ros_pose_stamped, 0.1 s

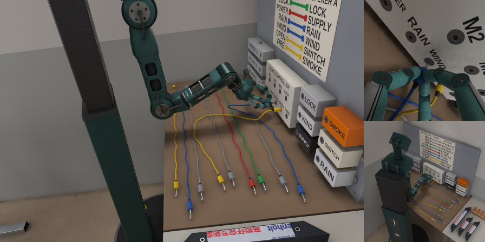R 521 -58 77, 76 -30 -57, -5 -91 40, 9, tips 0 -16 153, 6 3 150, -13 7 153. Base. Camera -55 -872 605, 21 83 -52, 94 -31 -11
pose: {position: {x: 0.5214, y: -0.0579, z: 0.0771}, orientation: {x: 0.885, y: 0.066, z: 0.417, w: 0.198}}
gripper: {position: 0.0088}
thumb: {thumb_x: 0.0000, thumb_y: -0.0164, thumb_z: 0.1528}
index: {index_x: 0.0060, index_y: 0.0035, index_z: 0.1497}
middle: {middle_x: -0.0127, middle_y: 0.0073, middle_z: 0.1527}
base: {forward: 0.0000, left: 0.0000, turn_left: 0.000}

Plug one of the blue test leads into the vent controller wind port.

pose: {position: {x: 0.5218, y: -0.0588, z: 0.0770}, orientation: {x: 0.885, y: 0.066, z: 0.417, w: 0.198}}
gripper: {position: 0.0000}
thumb: {thumb_x: 0.0000, thumb_y: -0.0044, thumb_z: 0.1473}
index: {index_x: -0.0010, index_y: -0.0005, index_z: 0.1452}
middle: {middle_x: 0.0008, middle_y: -0.0007, middle_z: 0.1447}
base: {forward: 0.0002, left: 0.0000, turn_left: 0.000}
